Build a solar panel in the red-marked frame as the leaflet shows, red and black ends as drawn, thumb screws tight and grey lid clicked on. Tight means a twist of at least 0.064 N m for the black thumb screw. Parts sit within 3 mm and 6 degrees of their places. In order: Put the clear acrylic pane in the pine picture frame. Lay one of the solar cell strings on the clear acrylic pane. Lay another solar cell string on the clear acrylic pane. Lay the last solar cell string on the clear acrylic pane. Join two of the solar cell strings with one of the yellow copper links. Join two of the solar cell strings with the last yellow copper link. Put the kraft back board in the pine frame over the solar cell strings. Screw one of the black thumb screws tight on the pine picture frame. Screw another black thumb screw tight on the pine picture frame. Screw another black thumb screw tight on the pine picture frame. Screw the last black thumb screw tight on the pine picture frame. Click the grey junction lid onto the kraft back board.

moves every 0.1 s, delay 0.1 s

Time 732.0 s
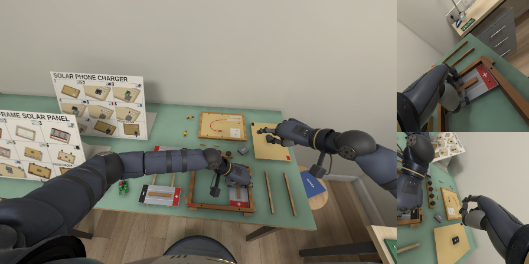C551 R566619335495594534428473564000t532578594i529609621m505540564r490537559l478538554e630581239 L539666311511599499401511510007t518469607i518440608m506455563r490457556l478458551e434605301

hold
Lm500501502l500500501
Li500499500m500500501r500500501l501500501
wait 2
L500493500t500503500i500496500m500500504r500500502l500501502
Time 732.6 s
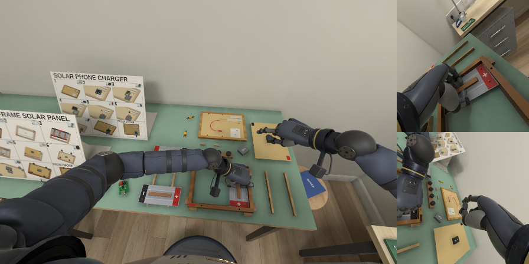C551 R566619335495594534428473564000t532578594i529609621m505540564r490537559l478538554e630581239 L539666311511599499401511510007t518469606i518437608m506456565r490458558l478459553e434605301

L499486500m500500506
L496480502501498498500m500500506r500503504l501502503
L491478504502495497500m500500504r500502504l501501503
L483482507504490494500m500500503r500502503l501501503
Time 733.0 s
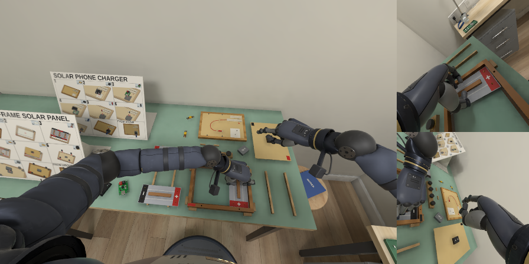C551 R566619335495594534428473564000t532578594i529609621m505540564r490537559l478538554e630581239 L538659312513599500401513508012t518472606i518434608m506456572r490460562l479461556e431603302

L476488509505487492500r500500502
L473492511506486491500r500500502l500500502
L473493511506486490500
L474494511506486490500r500499502
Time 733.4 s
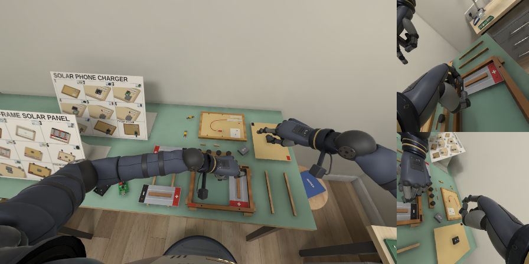C551 R566619335495594534428473564000t532578594i529609621m505540564r490537559l478538554e631581239 L528654316524596512404525491012t518472606i518433608m506456574r490460565l479461558e418606295

L475495511506485491500
L475494511506485491500
L475494511506485491500
L474495511506485491500
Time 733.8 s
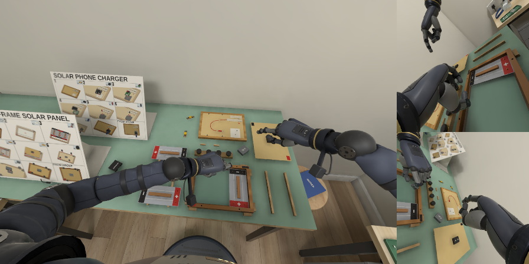C551 R566619335495594534428473564000t532578594i529609621m505540564r490537559l478538554e630581239 L517651322533591526412540473012t518472606i518433608m506456574r490460566l478461559e406612280

L473495512505484492500
L473495513504484493500
L472497514502483495500
L472498514499482496500
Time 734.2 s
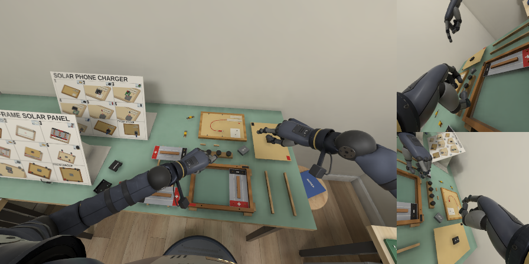C551 R566619335495594534428473564000t532578594i529609621m505540564r490537559l478538554e631581239 L505648328535585540426551457012t518472606i518433608m506456574r490460566l478461559e401617261

L472499514497482497500
L473500515494483499500
L474501515492483501500
L476502515491484502500
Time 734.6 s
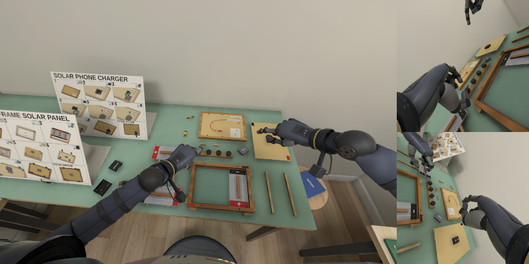C551 R566619335495594534428473564000t532578594i529609621m505540564r490537559l478538554e631581239 L493648334527586542441550436012t518472606i518433608m506456574r490460566l478461559e403621248

L478502513489486503500
L478502513488486503500
L478503513488486503500
L478504513488486503500
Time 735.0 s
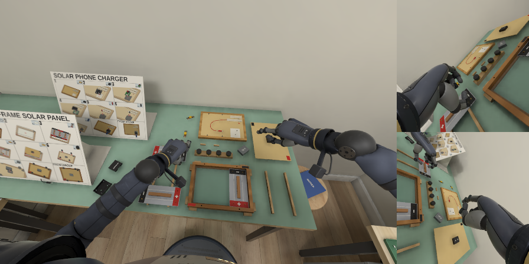C551 R566619335495594534428473564000t532578594i529609621m505540564r490537559l478538554e630581239 L482649339516593532456536418012t518472606i518433608m506456574r490460566l478461559e407623247

L479503514488487504500
L479503514488487504500
L478503514488486503500
L478503513488486503500
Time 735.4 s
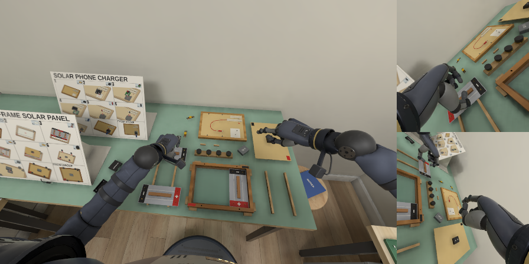C551 R566619335495594534428473564000t532578594i529609621m505540564r490537559l478538554e630581239 L472651344506598517473518405012t518472606i518433608m506456574r490460566l478461559e411624252

L478503513489487503500
L483505510491490503500
L488507507493493502500
L493509504496496501500
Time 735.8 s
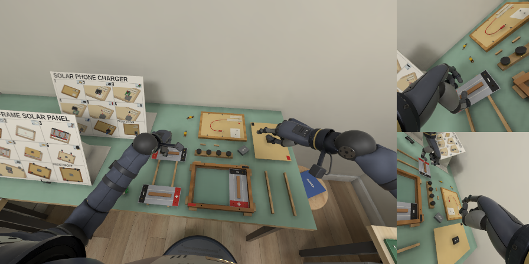C551 R566619335495594534428473564000t532578594i529609621m505540564r490537559l478538554e630581239 L464653349501600502490502401012t518472606i518433608m506456574r490460566l478461559e415624259

L498509502
L500506500
hold
hold
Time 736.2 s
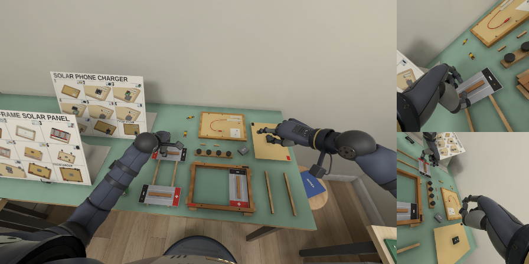C551 R566619335495594534428473564000t532578594i529609621m505540564r490537559l478538554e630581239 L462656349501600500492500400012t518472606i518433608m506456574r490460566l478461559e416625260

L501509498501500501500
L501517497
L501519497
L501517498
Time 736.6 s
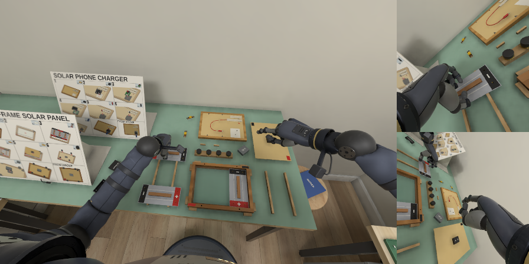C551 R566619335495594534428473564000t532578594i529609621m505540564r490537559l478538554e630581239 L463661349500600500492500400012t518472606i518433608m506456574r490460566l478461559e416625258

L500514499
L500508500
L500504500
Li499500500
